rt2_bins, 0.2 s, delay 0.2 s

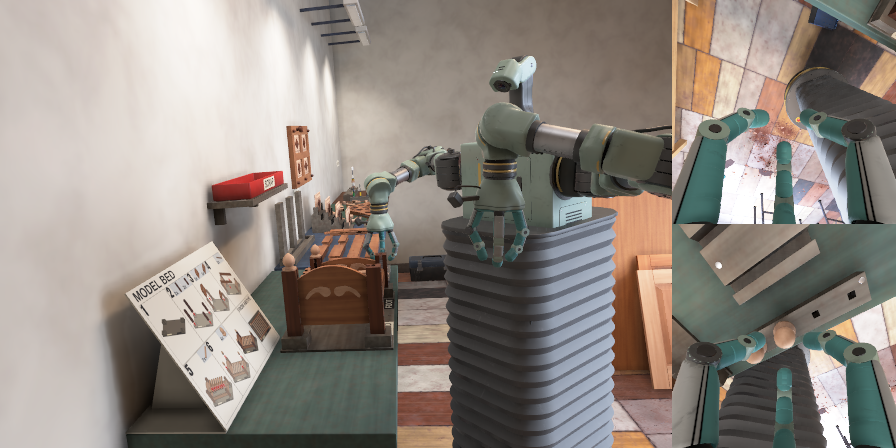R 97 -505 85, -1 0 -100, -98 20 0, 46, tips 0 -31 147, 27 16 146, -26 16 146. L 388 205 254, 1 -6 -100, 18 -98 6, 38, tips 0 28 147, 23 -13 147, -23 -13 146. Base. Camera 1166 828 506, -55 -82 -17, -82 57 -8

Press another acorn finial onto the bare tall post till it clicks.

0 127 128 114 128 128 128 174 128 130 128 127 127 128 129 127 128 128 128 128 128 128 128 186 128 128 128 128 128 128 128 128 128 128 128 128
